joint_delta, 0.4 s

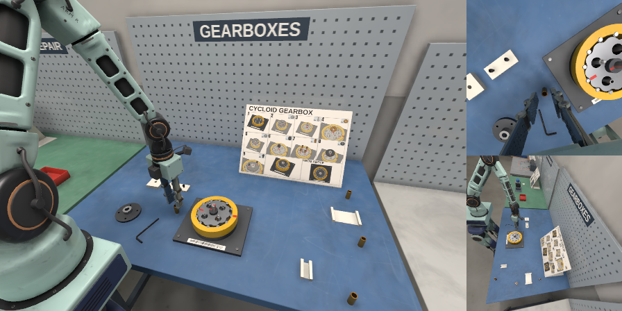R joints -19 32 -28 134 40 22 -25, 371 -34 61, 0 0 -100, -30 -95 0, 32. Torso joints 441. Base. Camera -81 -398 584, 80 25 -54, 28 -96 -3

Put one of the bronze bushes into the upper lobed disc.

R530521534498525475476500 B500500500
